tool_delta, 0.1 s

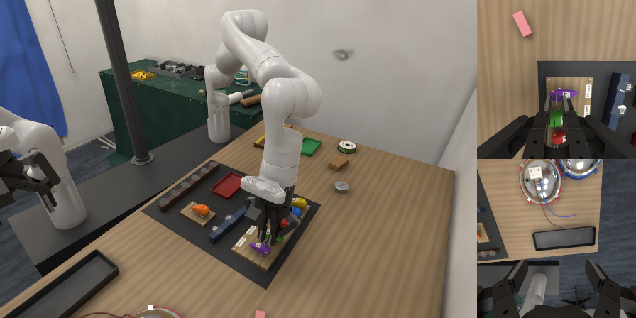R -334 303 287, 0 100 0, -66 0 -75, 85. L 62 494 422, -10 99 -14, -82 0 57, 17. Camera 576, 0 56 83, 100 1 0

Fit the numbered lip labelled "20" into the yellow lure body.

L501500495500500500500
